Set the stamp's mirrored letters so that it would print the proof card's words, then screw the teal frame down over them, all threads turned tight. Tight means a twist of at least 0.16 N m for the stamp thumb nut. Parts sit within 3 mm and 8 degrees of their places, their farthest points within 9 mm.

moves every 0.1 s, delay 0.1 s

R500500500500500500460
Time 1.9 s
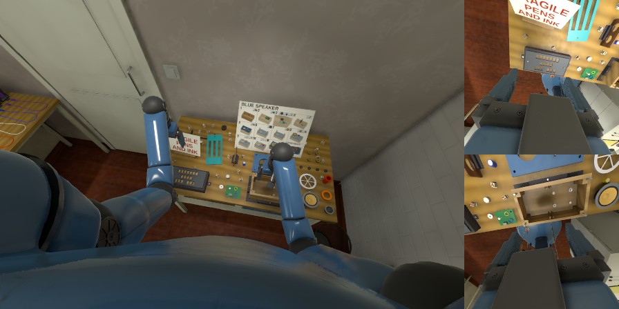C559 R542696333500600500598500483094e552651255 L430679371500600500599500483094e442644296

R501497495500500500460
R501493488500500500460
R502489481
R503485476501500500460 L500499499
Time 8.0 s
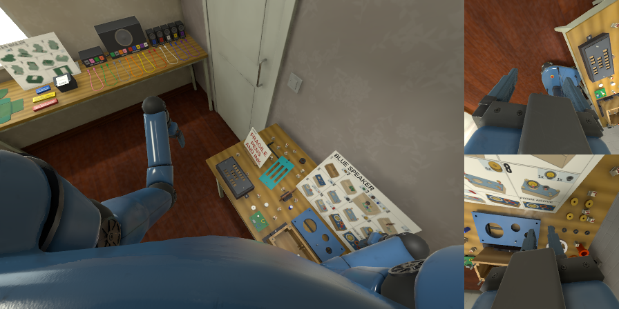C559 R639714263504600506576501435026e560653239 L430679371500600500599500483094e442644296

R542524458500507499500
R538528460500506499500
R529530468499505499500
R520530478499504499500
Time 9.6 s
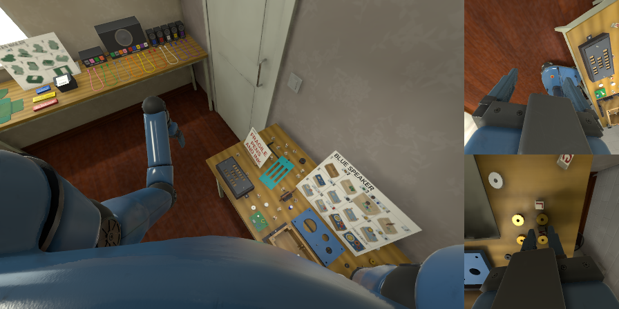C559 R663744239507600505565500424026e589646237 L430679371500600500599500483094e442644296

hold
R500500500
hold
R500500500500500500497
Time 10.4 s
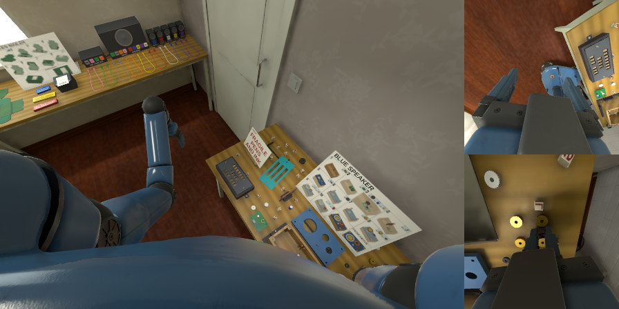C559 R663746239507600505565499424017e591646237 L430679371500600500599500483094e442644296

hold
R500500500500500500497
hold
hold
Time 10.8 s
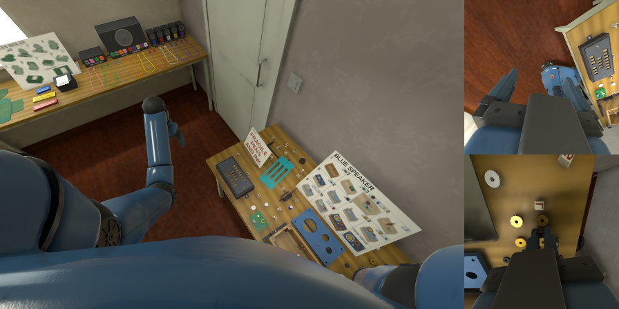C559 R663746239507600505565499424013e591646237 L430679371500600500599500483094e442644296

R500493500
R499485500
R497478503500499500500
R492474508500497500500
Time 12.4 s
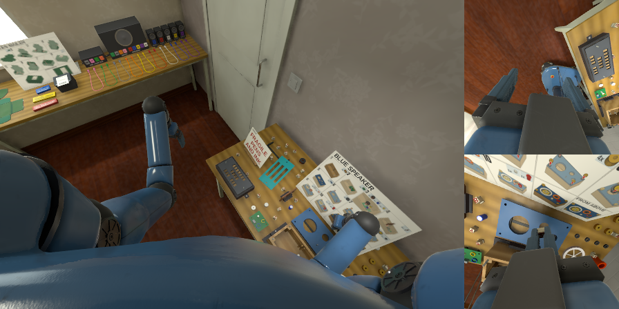C559 R609717289509599510592496461013e546652229 L430679371500600500599500483094e442644296

R449492540502484499500
R448492540502484499500
R447492539502484500500
R447492539502483500500
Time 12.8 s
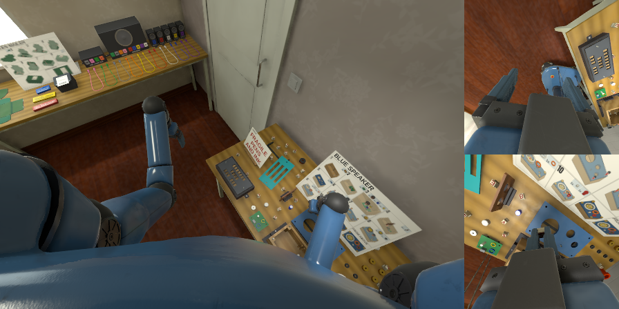C559 R589713305508599514598494481013e548652225 L430679371500600500599500483094e442644296

R447493538502483500500
R446493537502484500500
R445492536502484500500
R445491536502485500500
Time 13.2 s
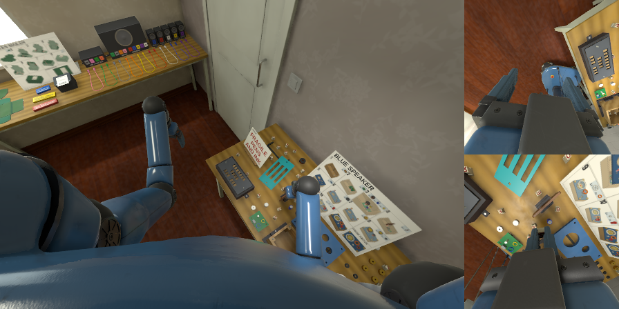C559 R563709323505598518599493509013e554653232 L430679371500600500599500483094e442644296

R444492535502486500500
R444492534502486500500
R443491534501487500500
R442491533501488501500
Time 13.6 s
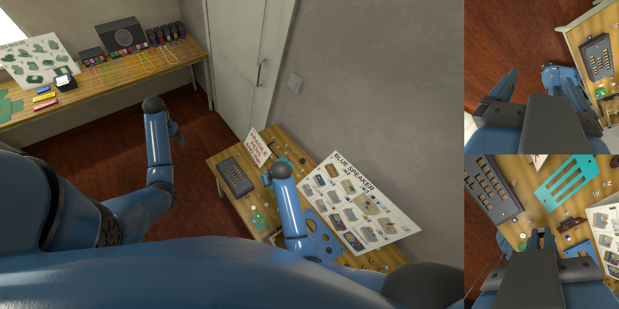C559 R541706336503598521596491527013e554653243 L430679371500600500599500483094e442644296

R443491532501489501500
R443491531502490500500
R442490530502490500500
R444489527501491501500
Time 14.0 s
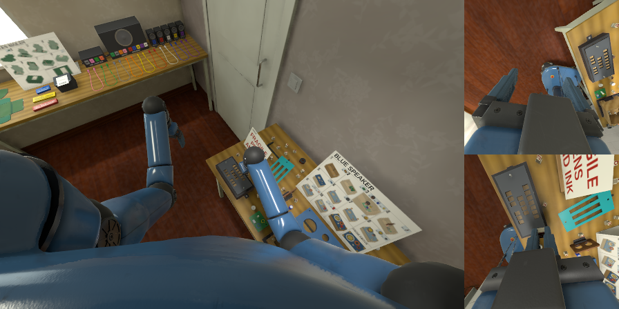C559 R516702350500597523590490542013e546650260 L430679371500600500599500483094e442644296

R451490524501493501500
R460491519501494500500
R471493513501496500500
R482496508500497501500
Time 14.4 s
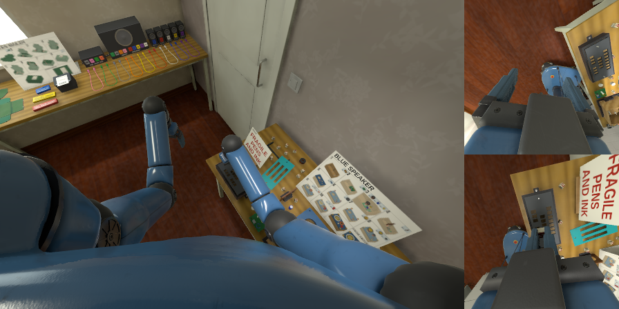C559 R496698359497597524586490551013e536643274 L430679371500600500599500483094e442644296

R491498504
hold
hold
hold
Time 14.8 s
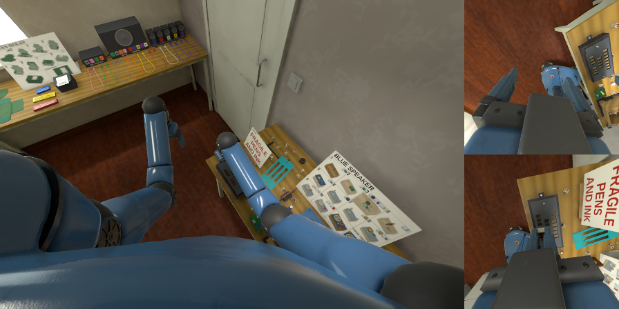C559 R492697361496597524585491552013e533641277 L430679371500600500599500483094e442644296

hold
R500501500 L500502500
R500506500e500507499 L500507500e500507500
R500514500e500516499 L500514500e500515500
R500521500e500521499 L500520500e500521500
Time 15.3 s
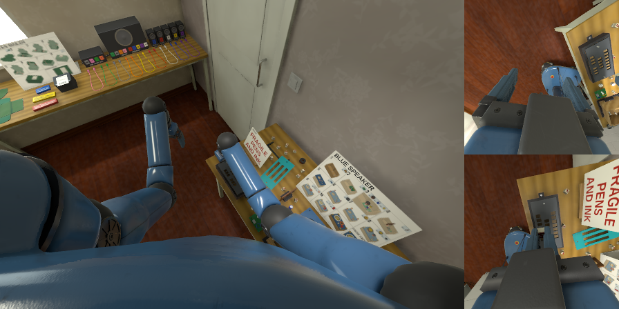C559 R492698361496597524585491552013e533641277 L430679371500600500599500483094e442644296

R500525500e500521499 L500524500e500522499
R500524500e500521499 L500525500e500521499
R500521500e500520499 L500522500e500520499
R500519500e500520499 L500519499e500520500
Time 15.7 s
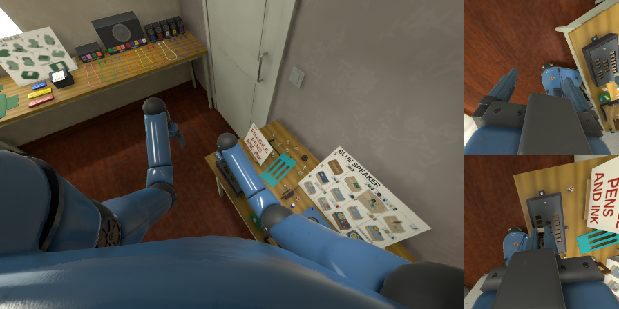C559 R492699361496597524585491552013e533641277 L430680371500600500599500483094e442644295

R500519500e500520499 L500519499e500520500
R500520500e500520499 L500520500e500520500
R500519500e500520499 L500519500e500520500
R500519500e500520499 L500518500e500520500
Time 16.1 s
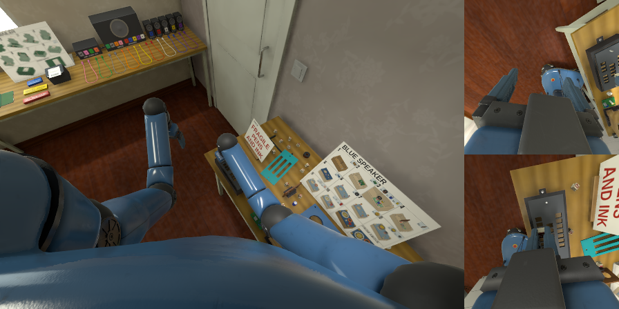C559 R492699361496597524585491552013e533642277 L430681371500600500599500483094e442645295

R500516500e500520499 L500516500e500520501
R500510500e500518499 L500511500e500517502
hold
hold
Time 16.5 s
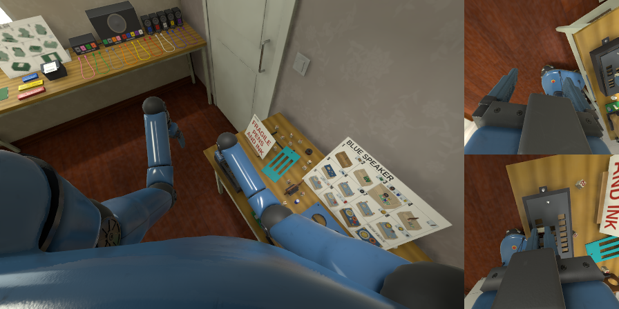C559 R492697361496597524585491552013e533641277 L430679371500600500599500483094e442644296

R500500499
hold
hold
R500504499
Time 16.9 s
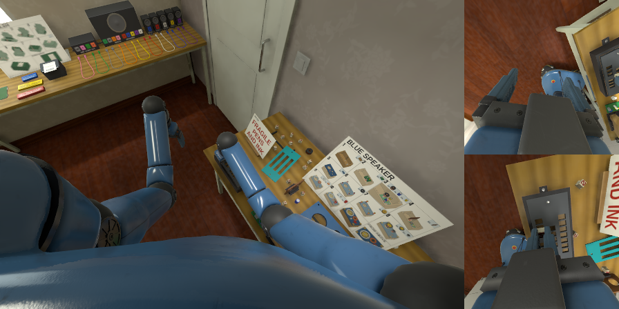C559 R492697361496597524585491552013e533641277 L430678371500600500599500483094e442644296

R500508497
R500512497501500499500
R500514499
R499512500500500500500
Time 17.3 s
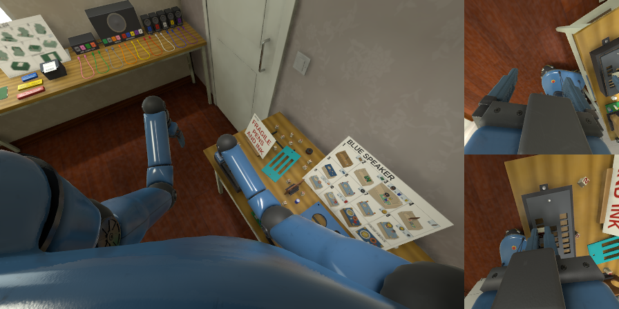C559 R492700360497597524585490552013e533642276 L430679371500600500599500483094e442644296

R499509500
R500505499
R500503499
R500501498
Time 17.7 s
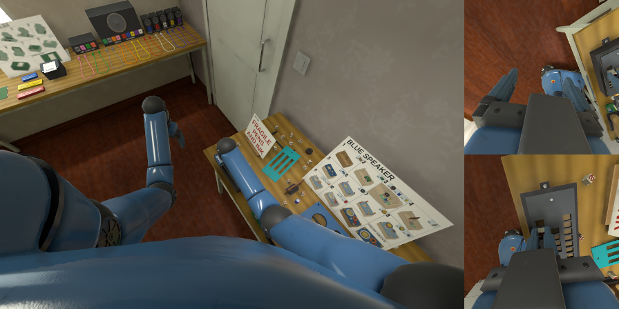C559 R492705360497597524585490552013e533641276 L430679371500600500599500483094e442644296

R500501498499500500500
R500502499495500500500
R500504500490500500500
R500505501489500501500
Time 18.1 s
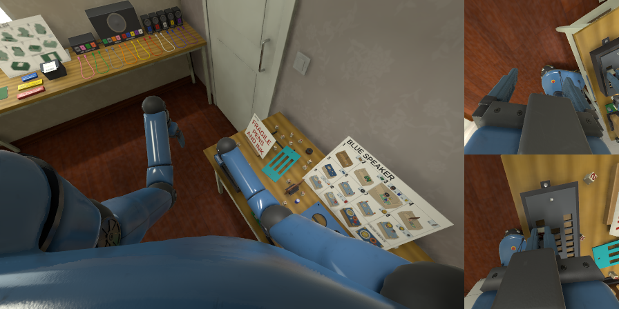C559 R492705360496598521585492552013e532641278 L430679371500600500599500483094e442644296

R501504501490500501500
R501502501494500500500
hold
hold
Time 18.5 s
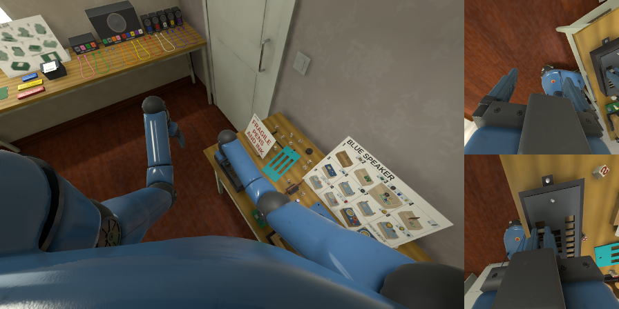C559 R492707361496600508585500553013e530635286 L430679371500600500599500483094e442644296

R500501499500500500507
hold
hold
R500501500
R500498501
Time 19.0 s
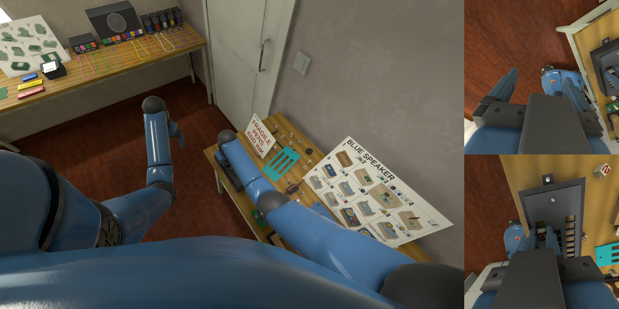C559 R492707360496600507585500553020e530635286 L430679371500600500599500483094e442644296

R501489500
R505480497500502500500
R521480486500509500500
R538483474500516500506
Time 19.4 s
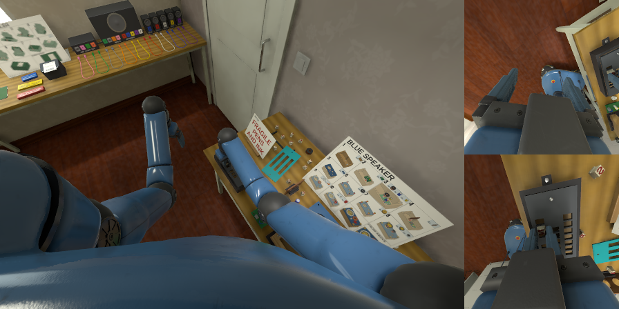C559 R494701359496600508586500550020e533639281 L430679371500600500599500483094e442644296

R549488467500520500500 L501499499
R555490466499522500500
R557491468499524500500
R558492471499526499500
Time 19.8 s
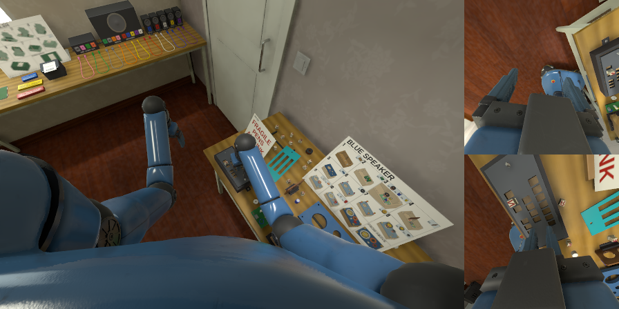C559 R513696347498600508597500526020e543647268 L430678371500600500599500483094e442644296

R559492473499529499500
R560491475499532500500
R558491477499534500500
R555492478499536500500
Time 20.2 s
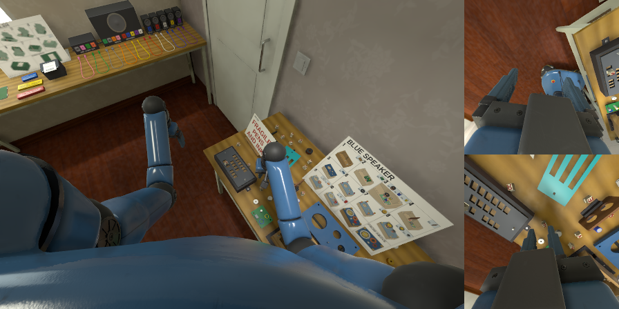C559 R542692334501600507597501476026e553652251 L430679371500600500599500483094e442644296

R551493479499536500500
R546493479499536499500
R542494480499537499500
R538496479499537500500
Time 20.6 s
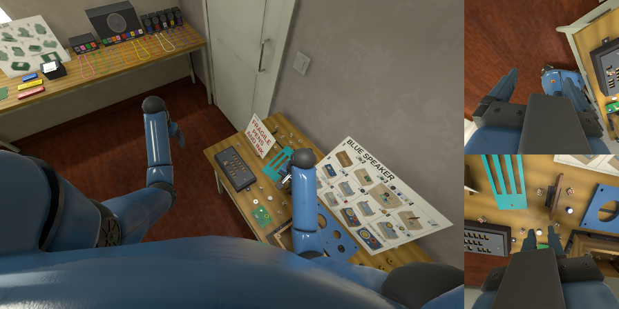C559 R561689326504600505575501434026e555653246 L430678371500600500599500483094e442644296

R535496478500536500500
R533496478500536500500
R531498478501536500500
R528499477502536500500
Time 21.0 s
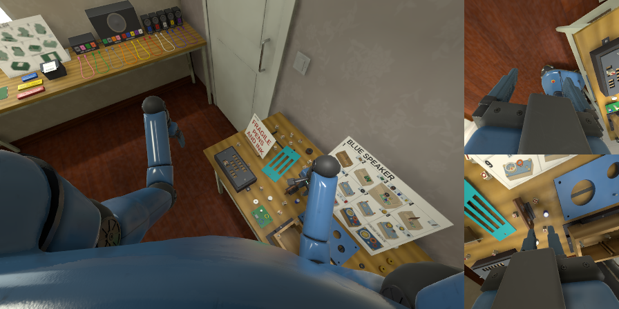C559 R577687316505600502528501404026e556653241 L430679371500600500599500483094e442644296

R526499475502536500500
R525499474502536500500
R523499474501535500500
R522500473501535500500
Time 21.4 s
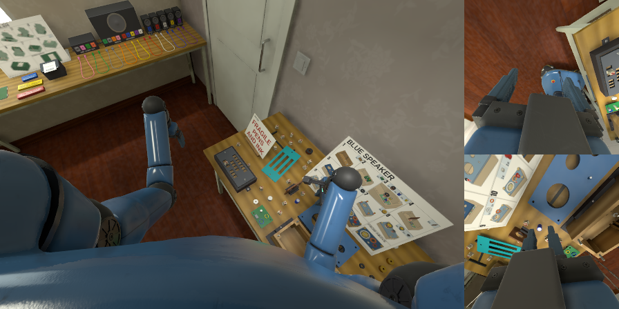C559 R590686304505600503466504406026e553653234 L430679371500600500599500483094e442644296

R522501471501536501500
R522502470501536501500
R521503470500535501500
R521503468499535501500
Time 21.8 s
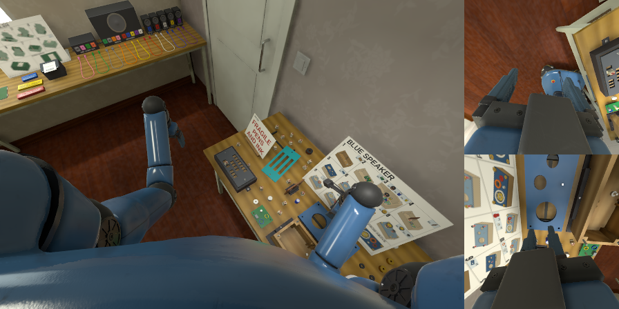C559 R600687291505600502422505438026e549653231 L430679371500600500599500483094e442644296

R523504467499535502500
R524505466500535502500
R527506463499536502500
R530507461499536501500
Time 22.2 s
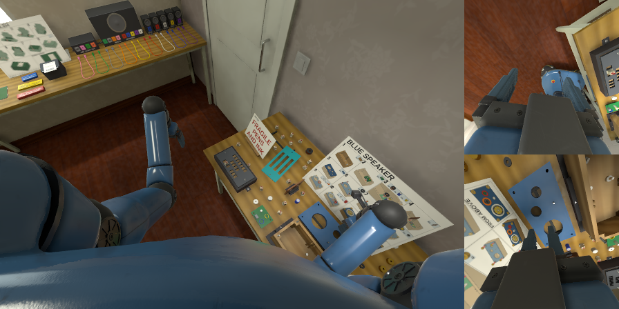C559 R609689278502600500402502481026e547653231 L430679371500600500599500483094e442644296

R536508461499535500500
R542511461500535500500
R549512465500533500500
R554513469500530500500
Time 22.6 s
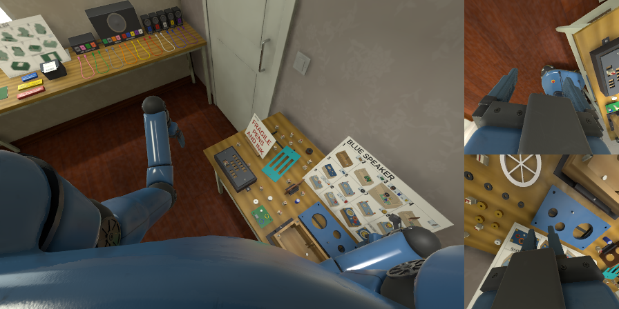C559 R627693258499600500409499542026e556653237 L430679371500600500599500483094e442644296

R558514476500527499500
R560514482500525499500
R561513488499522499500
R561513493499520499500
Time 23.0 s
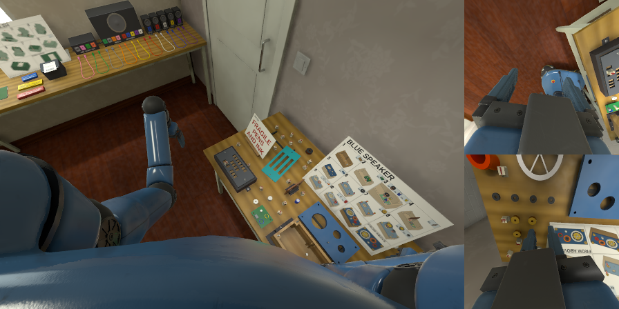C559 R652700248499600501434499575026e577650240 L430678371500600500599500483094e442644296

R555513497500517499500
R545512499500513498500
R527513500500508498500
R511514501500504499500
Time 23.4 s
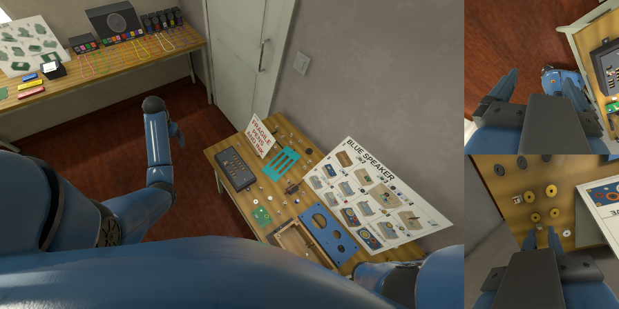C559 R672705247499600500453499588026e593645240 L430678371500600500599500483094e442644296

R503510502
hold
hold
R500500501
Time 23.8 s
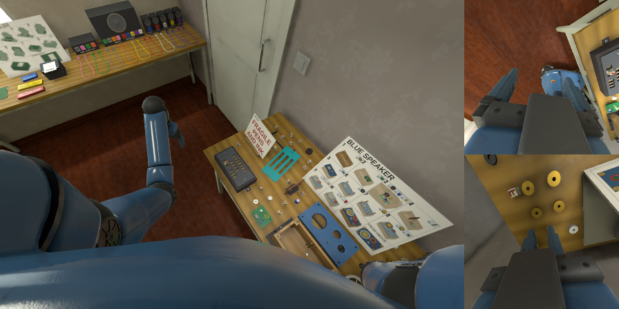C559 R675709247500600500456500590026e596643240 L430679371500600500599500483094e442644296

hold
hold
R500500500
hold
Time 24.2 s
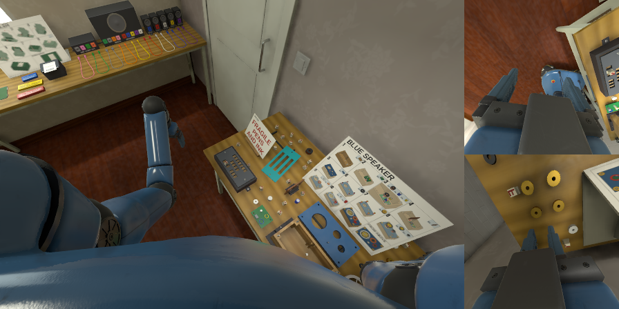C559 R675710247500600500456500590026e596643240 L430679371500600500599500483094e442644296

hold
R503497504501500498500
R506494509503500495500
R509491513504499492500
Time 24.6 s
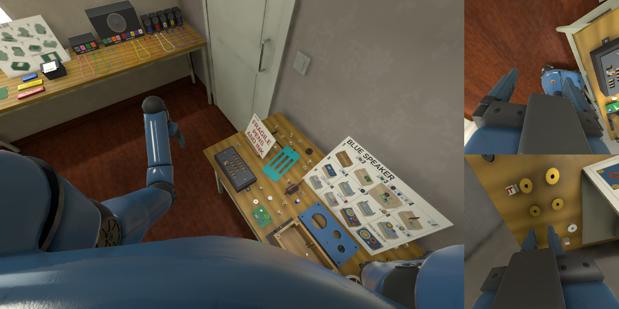C559 R676709248502600502456500590026e596643241 L430678371500600500599500483094e442644296

R510490514505498489500
R510491514505498489500
R509492512505499491500
R507493510504499494500
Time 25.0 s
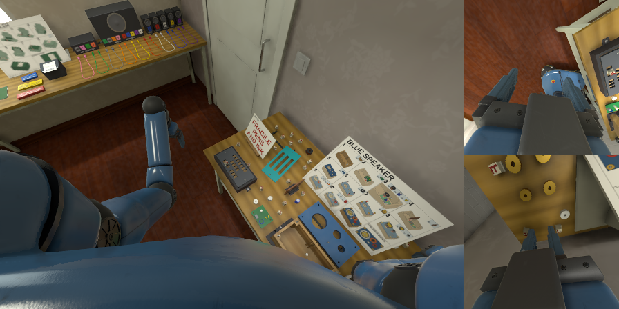C559 R681705254517598509454500589026e591645241 L430679371500600500599500483094e442644296

R505495508502500496500
R503497505501500498500
R502498502
R501499500500500499500
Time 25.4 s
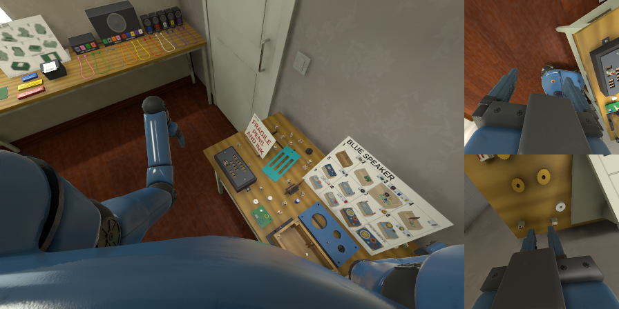C559 R682703257522597512454500589026e590646241 L430679371500600500599500483094e442644296

hold
hold
hold
R501503506
